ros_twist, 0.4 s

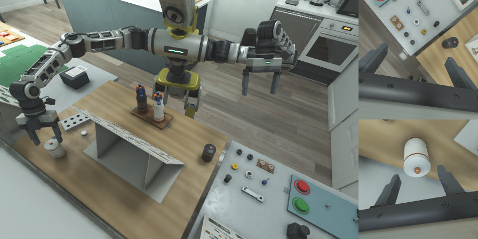R 618 -399 102, 31 13 -94, -38 93 0, 70. L 337 373 303, 45 16 -88, 34 -94 0, 110. Base. Camera 901 140 704, -65 -7 -75, -19 98 7

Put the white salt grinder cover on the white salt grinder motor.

right_twist: {linear: {x: -0.001, y: 0.001, z: -0.083}, angular: {x: 0.00, y: 0.00, z: 0.00}}
right_gripper: {position: 0.070}
left_twist: {linear: {x: 0.000, y: 0.000, z: 0.000}, angular: {x: 0.00, y: 0.00, z: 0.00}}
left_gripper: {position: 0.110}
cmd_vel: {linear: {x: 0.000, y: 0.000}, angular: {z: 0.000}}
